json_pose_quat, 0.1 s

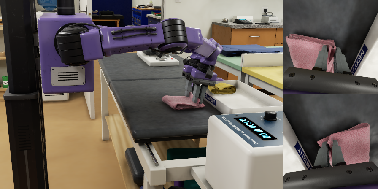R 557 -22 36, -17 7 -98, -98 4 18, 13. L 562 73 32, -18 -5 -98, 98 -4 -18, 20. Base. Camera 38 -1263 439, 22 94 -28, 98 -22 1
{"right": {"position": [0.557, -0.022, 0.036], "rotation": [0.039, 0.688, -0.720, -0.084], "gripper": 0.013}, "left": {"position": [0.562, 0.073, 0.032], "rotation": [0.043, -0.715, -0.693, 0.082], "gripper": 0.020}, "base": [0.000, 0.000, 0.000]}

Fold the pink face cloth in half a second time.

{"right": {"position": [0.558, -0.022, 0.036], "rotation": [0.040, 0.688, -0.720, -0.085], "gripper": 0.007}, "left": {"position": [0.566, 0.073, 0.032], "gripper": 0.030}}
